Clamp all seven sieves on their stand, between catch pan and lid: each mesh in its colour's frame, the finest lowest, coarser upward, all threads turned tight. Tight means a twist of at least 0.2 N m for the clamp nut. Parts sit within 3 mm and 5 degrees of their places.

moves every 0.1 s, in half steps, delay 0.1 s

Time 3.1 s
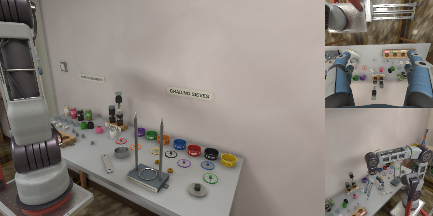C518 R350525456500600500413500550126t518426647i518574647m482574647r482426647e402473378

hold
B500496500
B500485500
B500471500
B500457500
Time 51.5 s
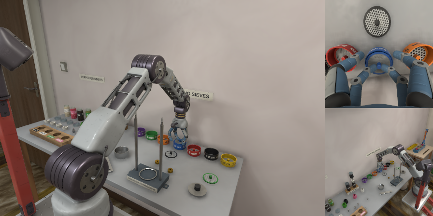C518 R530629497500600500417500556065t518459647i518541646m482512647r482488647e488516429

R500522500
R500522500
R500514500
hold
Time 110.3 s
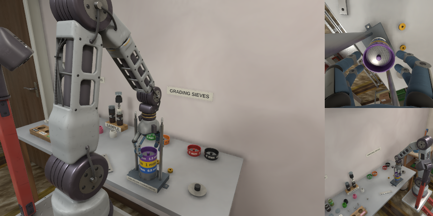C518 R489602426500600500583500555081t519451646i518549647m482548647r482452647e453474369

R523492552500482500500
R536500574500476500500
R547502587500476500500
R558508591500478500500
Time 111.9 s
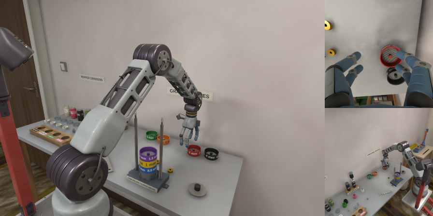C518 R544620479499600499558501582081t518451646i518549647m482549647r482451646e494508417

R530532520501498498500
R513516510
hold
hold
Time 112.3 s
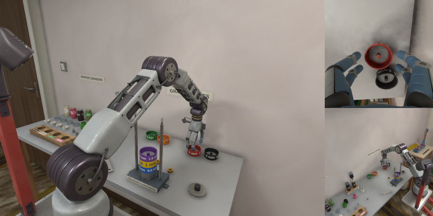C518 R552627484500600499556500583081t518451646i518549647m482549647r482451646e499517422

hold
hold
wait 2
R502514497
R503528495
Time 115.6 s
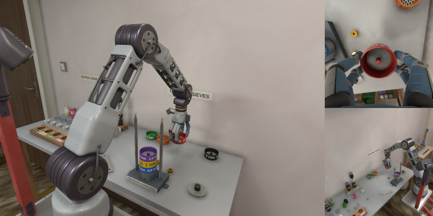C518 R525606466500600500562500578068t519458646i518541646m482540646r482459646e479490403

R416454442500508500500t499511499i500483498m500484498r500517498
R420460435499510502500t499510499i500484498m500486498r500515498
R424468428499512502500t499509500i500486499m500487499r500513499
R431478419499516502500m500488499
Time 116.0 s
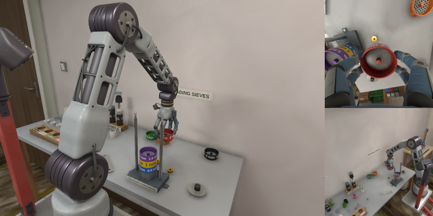C518 R507597453500600501567499574067t519458646i518541646m482540646r482460646e465480388

R440488412497520501500t500509499i501487499
R451496412497524501500t500511498i501484498m501485498r501515498
R459500419499524502500i501482498m501484498r501517498
R471500437499522502500r501516498
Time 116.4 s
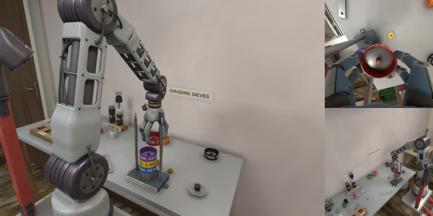C518 R494594435500600500577500564068t519458647i518542647m482540646r482459646e454474372

R482500459500516500500i501484498m501485498r501515498
R492500482500508500500t499509499i501485498m501487498r501514498
Ri501486498r501513498
Rm501488499r501513499
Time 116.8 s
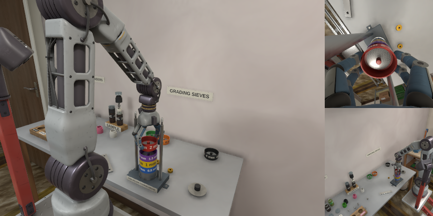C518 R489594426500600501584500555068t519458646i518542647m482540646r482460646e450473363

Ri501486499m501488499r501513499
Rm501487499r501513499
Ri501485498m501486498r501514498
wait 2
R501510498
R499522497
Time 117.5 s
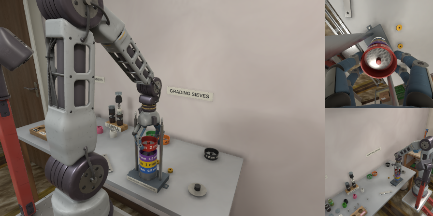C518 R489594426500600500584500555068t518458646i518542647m482540646r482460646e450473364

R498524499
R500518500
R500516500
R500514500
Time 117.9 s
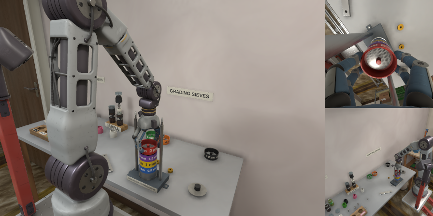C518 R489599426500600500584500555068t518458646i518542646m482540646r482460646e451473366

R500508500
hold
Ri501486498r501513498
R500502500i501486498m501487498r501513498
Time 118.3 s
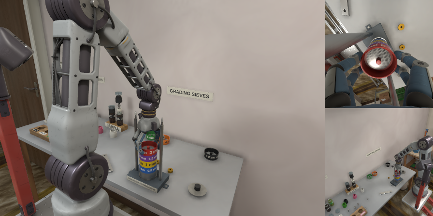C518 R489601426500600500584500555068t518458646i518541646m482540646r482459646e452474368

Rt500507500i501489499m501490499r501510499
Rt500502500i500496500m500497500r500504500
Rt500499500i500501500m500501500r500500501
Rr500499500
Ri500501500m500501500
Rt500499500m500501500r500499500
R500498500t500497500i500503500m500503500r500497500
R500482500t500493500i500506500m500508500r500493500
R500466500t500495500m500506500r500494500
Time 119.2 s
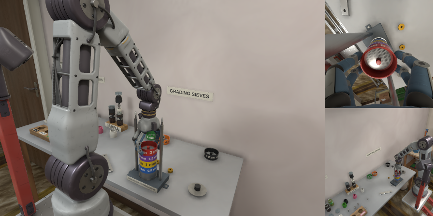C518 R489601426500600500584500555073t518455646i518544646m482543646r482457647e452474368

R503460506500498500500t500498500i500503500
R507466516500494500500t500501500r500499500
R514480531500488500500
R522492550500482500500
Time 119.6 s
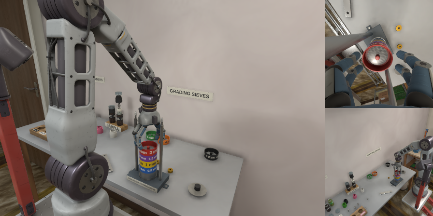C518 R490593427500600500583500556082t518450646i518549646m482549646r482451647e450473364

R534500573500478500500
R542500587500476500500
R541506593500478500500
R532512592500482500500
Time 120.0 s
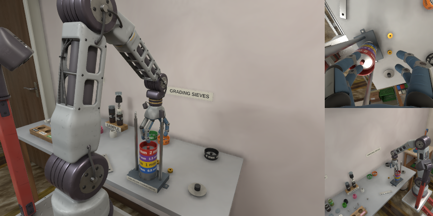C518 R496592441500600500573500568082t518451646i518549646m482549646r482451647e457475375

R516522597501488498500
R502530600501490498500
R488538604502492501500
R482542603502494501500
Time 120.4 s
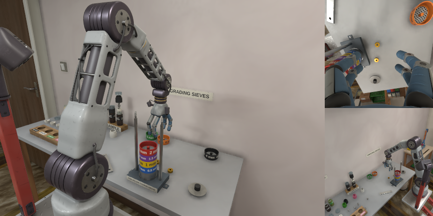C518 R501596461500600499566500575082t518451646i518549646m482549646r482451647e464481393

R477542600
R478540598501496498500
R480542599500494500500
R479542601502494501500
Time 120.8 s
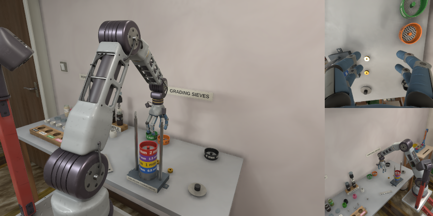C518 R496605483500600499563501578082t518451646i518549646m482549646r482451647e467491411

R477542600502494501500
R477542600503494499500
R480544599503494499500
R481542597
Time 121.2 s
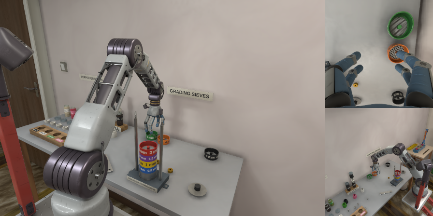C518 R492614504500600499559501580082t518451646i518549646m482549646r482451647e467504427

R480542595500496500500
R482542584500496500500
R487538559502496501500
R493530533
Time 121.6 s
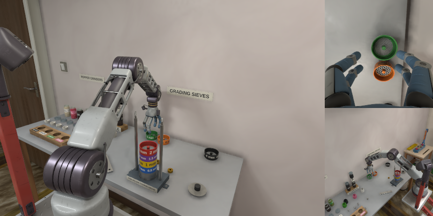C518 R488623524500600499557501582082t518451646i518549646m482549646r482451647e466521442

R498518515
hold
R500500500
hold
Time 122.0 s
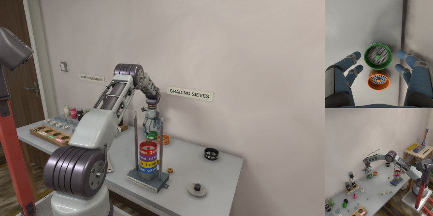C518 R487627529499600500556500583082t518451646i518549646m482549646r482451647e466527445

hold
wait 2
R502512497
R505526496
R505532496
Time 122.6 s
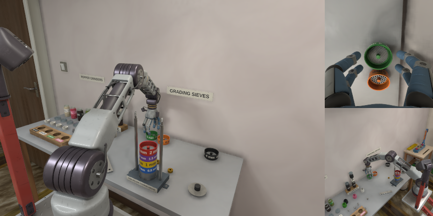C518 R487628529500600500556500583082t518451646i518549646m482549646r482451647e466526445

R504530498
R501526498
R500524500
R500514500
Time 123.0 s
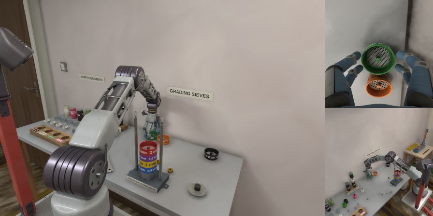C518 R488634528499600500556500583082t518451646i518549646m482549646r482451647e467529447

R500506500
R500500500
hold
Rt500502500i500498500m500498500r500502500
Rt500505500i500495500m500495500r500505500
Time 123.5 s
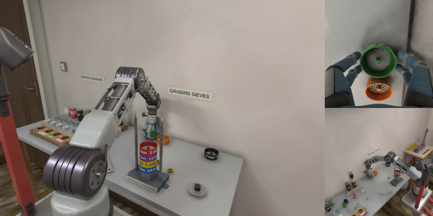C518 R488636528499600500556500583082t518451646i518549646m482549646r482451647e467530447

R500500500500498500500i500495500m500495500
Ri500495500m500495500r500505500
Rt500503500i500495500m500495500r500505500
Rt500504500
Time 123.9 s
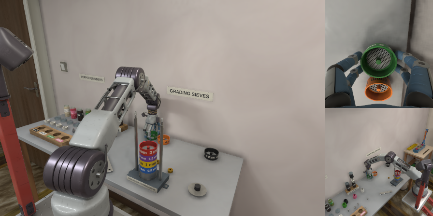C518 R488636528499600500555500583072t518455646i518544646m482543646r482457647e467530447

R500498500t500507500i500490499m500490499r500510499
R500482500t500520497i500470494m500471494r500529494
R500464500t500532492i500454485m500456485r500544485
R502448497501502498500t500528494i500459489m500462489r500539489
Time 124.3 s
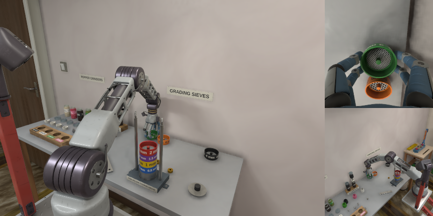C518 R488634528500600500555500583067t519458646i518541646m482539646r482460646e467529447

R503444490t499521496i500468493m500471493r500531493
R506438469500502500500t499515498i500477497m500480497r500521497
R510442446t499510499i500484498m500486498r500515498
R514442423500504500500t500507499i500488499m500490499r500511499
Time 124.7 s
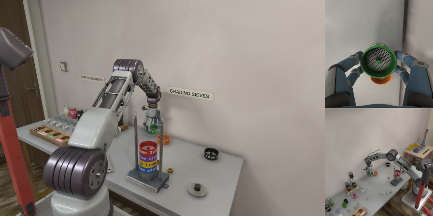C518 R489622524500600500557500582067t519458646i518542646m482539646r482460646e467521442

R519450412500506500500t500506499i500489499m500491499r500509499
R521450404497506501500t500507500r500510499
R522454402497506501500t499509500i500486499m500489499r500513499
R520454401t499510499i500485498m500487498r500515498
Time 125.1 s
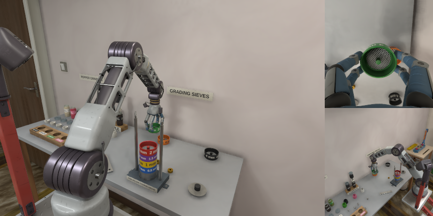C518 R493611505500600500560500580068t519457646i518542646m482540646r482459646e467505428

R520454401500504500500t499512499i500483498m500485498r500516498
R519454403500506500500
R519452403498506499500t500511499
R521454404497506501500t500510499i500484498m500486498r500515498
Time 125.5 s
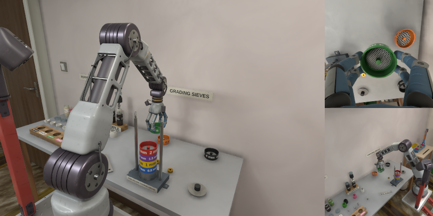C518 R497601484500600501563499578068t519458647i518542646m482540646r482459646e466491411

R520454401
R519456400498506499500i500485499m500487499r500514499
R514456400498508499500
R503464403499510502500
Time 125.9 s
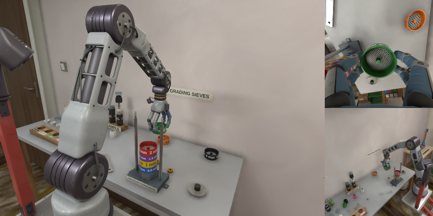C518 R501592462500600500566499575068t519458646i518542647m482540646r482459646e464481393

R489472403499510502500t499509499i500485498r500513498
R472482405498514499500
R461492408498518499500
R458498416498522499500r500514498
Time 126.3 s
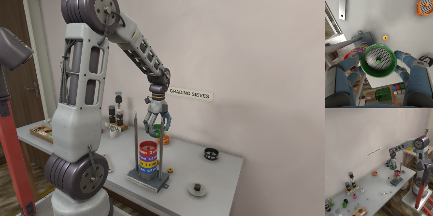C518 R497587442500600501572500569068t518458646i518542647m482540646r482459646e457475375

R463500423497526501500
R472498440499522502500
R482498459500516500500
R490500481
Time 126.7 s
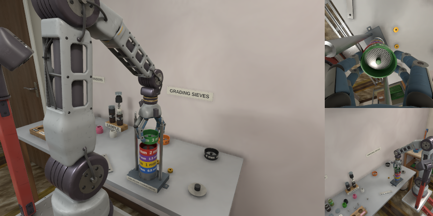C518 R490587427500600500583500556068t518458646i518542647m482540646r482459646e448473361

hold
hold
hold
hold
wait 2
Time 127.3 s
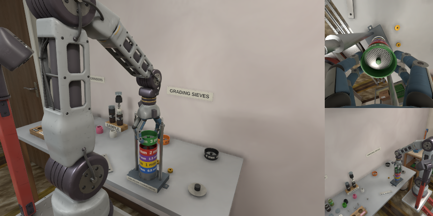C518 R489587426500600500584500555068t518458646i518542647m482540646r482459646e447473359

R500510500
R501520498
R501522498
R498518499
R498516499
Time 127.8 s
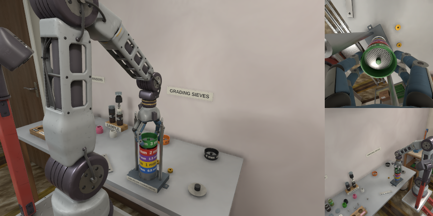C518 R489590425500600500584500555068t518458646i518542647m482540646r482459646e448473361

R500514500
R502510501
R500504500
hold
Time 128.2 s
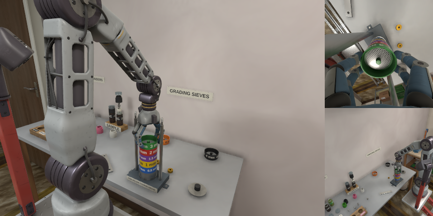C518 R489593426500600500584500555068t518458646i518542646m482540646r482459646e449473363

hold
R500500500
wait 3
R500502500t500506499i500491499m500492499r500508499
Rt500501500i500498500m500499500r500501500
Rt500499500i500501500m500501500r500499500
R497502501
Rt500499500i500501500m500501500r500499500
R500498500t500499500i500501500m500501500
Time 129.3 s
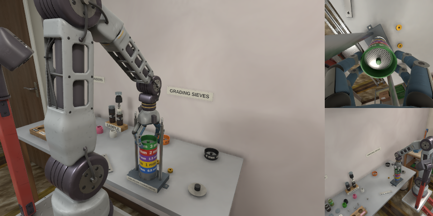C518 R489593426500600500584500555072t519456646i518544646m482542646r482458646e449473363

R500484500t500496500i500504500m500504500r500496500
R502466501t500495500i500506500m500508500r500493500
R503460506500498500500i500504500m500506500r500494500
R505466515500494500500t500499500r500497500
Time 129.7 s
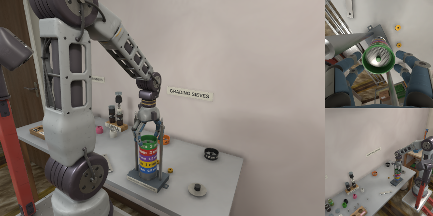C518 R489588426500600500584500555080t519452646i518548647m482547647r482453646e448473361

R513480533500488500500
R524492551500482500500
R537500572499478502500
R545502586500476500500
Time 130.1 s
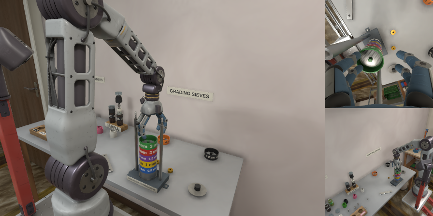C518 R493585434500600500578500563081t519451646i518549647m482548647r482451646e450473364

R554508587500478500500
R561514574500482500500
R575528562502488501500
R586538552503492499500
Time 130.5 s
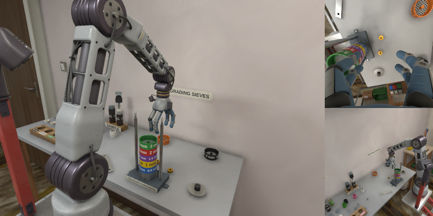C518 R505587451499600499567501574081t519451646i518549647m482549647r482451646e460477381

R592546541501492498500
R593550535501494498500
R595552532501494498500
R595552532
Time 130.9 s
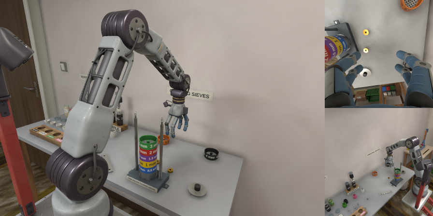C518 R524596460499600500564501577081t519451646i518549647m482549647r482451646e474484395

R595552532501496498500
R593552531501494498500
R593552531500494500500
R593552531500496500500
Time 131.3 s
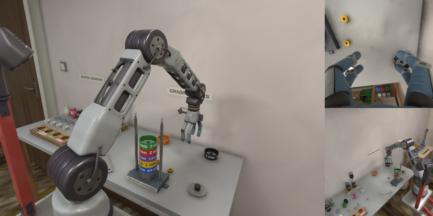C518 R545607466500600500560500580081t519451646i518549647m482549647r482451646e488496405

R593552531501496498500
R593552531501494498500
R588552532501494498500
R577552526501496498500
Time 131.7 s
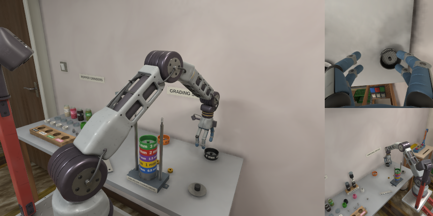C518 R565618473499600499557501582081t519451646i518549647m482549647r482451646e503511414

R554544519
R533534510501498498500
R516516505
hold
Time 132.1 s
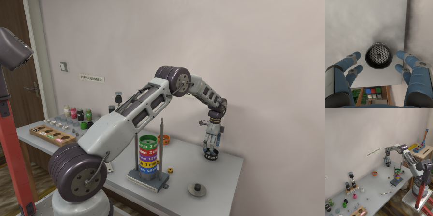C518 R575627476500600500556500583081t519451646i518549647m482549647r482451646e511525418

hold
R497500501
hold
hold
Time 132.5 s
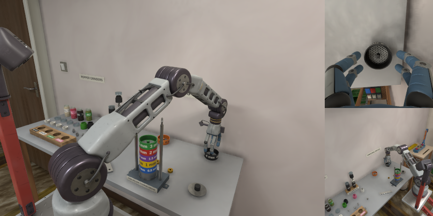C518 R575627476500600500556500583081t519451646i518549647m482549647r482451646e512526418

hold
R501514498
R502526497
R502532497
R501530498
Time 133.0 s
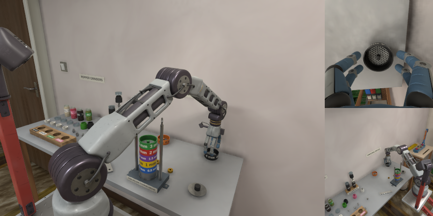C518 R575630476500600500556500583081t519451646i518549647m482549647r482451646e512527419

R501530498
R501524498
R500514500
hold
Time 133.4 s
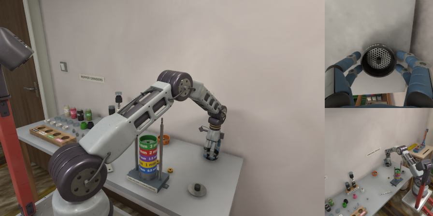C518 R575636476500600500556500583081t519451646i518549647m482549647r482451646e514529419

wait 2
Rt500505500i500496500m500496500r500504500
Rt500506500i500495500m500495500r500505500
Ri500495500m500495500r500505500
Rt500503500i500495500m500495500r500505500
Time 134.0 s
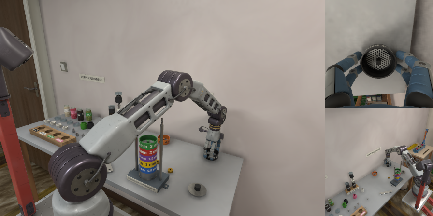C518 R575636476500600500556500583075t519455646i518546646m482546647r482454646e514530420

Rt500503500i500495500m500495500r500505500
R500498500t500515498i500478497m500478497r500522497
R500482500t500528494i500461490m500461490r500539490
R500462500t500531492i500457486m500457486r500543486
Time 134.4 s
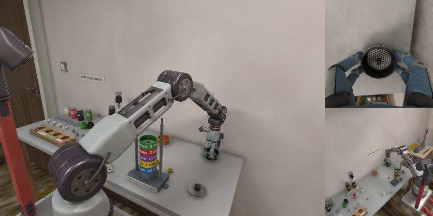C518 R575636476500600500556500583066t519459646i518541646m482541646r482459646e514530420

R498448499t500524495i500465491m500465491r500535491
R490440497t499517497i500475495m500475495r500525495
R467434490500502500500t499511499i500482498m500482498r500517498
R444434484500504500500t499508500i500488499m500488499r500512499
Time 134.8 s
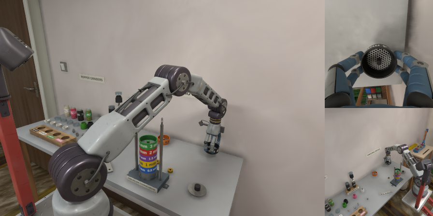C518 R574624475500600500556500583066t519459646i518541646m482541646r482459646e511524418

R426436476499504502500t500505500i500491499m500491499r500509499
R415442472499504502500i500492499m500492499r500509499
R407442469500504500500t500509499i500488499m500488499r500513499
R407444469500506500500t500511499i500484498m500484498r500517498
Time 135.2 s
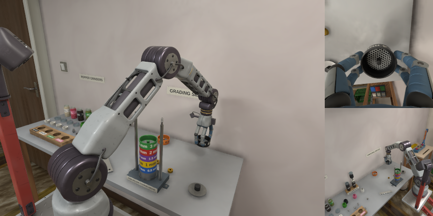C518 R557612470500600500558500581067t519458647i518542646m482541647r482458647e500508412

R407444469499506502500t500512499i500483498m500483498r500518498
R409446470499506502500r500517498
R409444470499504502500t499510499i500485498m500485498r500515498
R409444470499504502500t499508499i500487499m500487499r500513499
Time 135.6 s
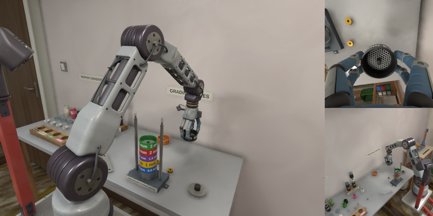C518 R538600464501600500562499579066t519459647i518542646m482541647r482459647e485493403

R407444469499506502500i500488499m500488499r500512499
R407444469499506502500t500507499r500511499
R408446468499506502500
R410450464499506502500t500508499m500487498r500512498
